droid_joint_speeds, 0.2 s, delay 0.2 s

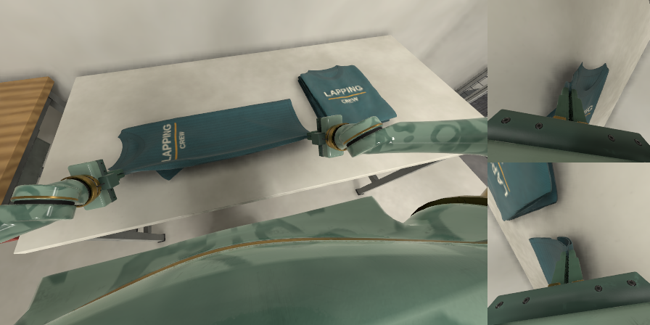R joints 65 80 -93 139 37 -71 12, 408 -311 61, 61 0 -79, -79 1 -61, 3. L joints 60 80 -89 139 37 -71 10, 408 313 60, 61 0 -79, 79 -1 61, 3. Torso joints 301. Base. Camera 141 -14 516, 43 -10 -90, -22 -97 0

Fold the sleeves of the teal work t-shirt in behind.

[-0.13, -0.01, -0.07, 0.01, -0.20, -0.04, 0.11, 0.99, -0.15, 0.00, -0.07, 0.01, -0.27, 0.03, 0.13, 0.98, 0.000, 0.000, 0.000, 0.00]
